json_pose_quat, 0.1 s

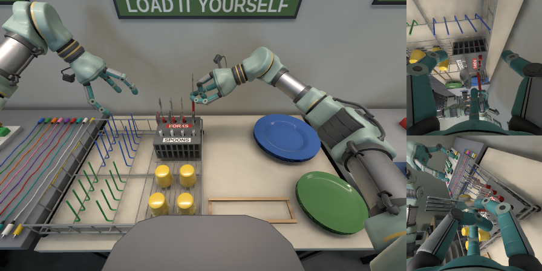R 617 35 1001, 1 89 -45, 0 -45 -89, 13, tips 0 25 108, 9 3 144, -9 3 144. L 594 278 1009, 8 -42 -90, 90 42 -11, 109, tips 0 63 146, 54 -31 147, -54 -31 146. Base. Head 0 46. Camera 108 1 1330, 69 0 -72, 0 -100 0
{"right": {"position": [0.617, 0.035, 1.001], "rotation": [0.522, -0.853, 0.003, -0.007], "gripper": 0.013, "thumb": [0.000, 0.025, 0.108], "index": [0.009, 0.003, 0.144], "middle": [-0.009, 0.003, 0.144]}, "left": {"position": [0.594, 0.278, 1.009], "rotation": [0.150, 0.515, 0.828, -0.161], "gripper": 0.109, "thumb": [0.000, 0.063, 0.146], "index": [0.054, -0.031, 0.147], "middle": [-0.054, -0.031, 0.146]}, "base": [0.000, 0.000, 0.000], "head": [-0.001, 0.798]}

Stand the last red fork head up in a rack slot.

{"right": {"position": [0.628, 0.035, 0.993], "rotation": [0.522, -0.853, 0.004, -0.007], "gripper": 0.000, "thumb": [0.000, 0.024, 0.109], "index": [0.002, 0.002, 0.141], "middle": [-0.002, 0.002, 0.140]}, "left": {"position": [0.595, 0.278, 1.009], "gripper": 0.110, "index": [0.053, -0.031, 0.147], "middle": [-0.054, -0.032, 0.147]}}
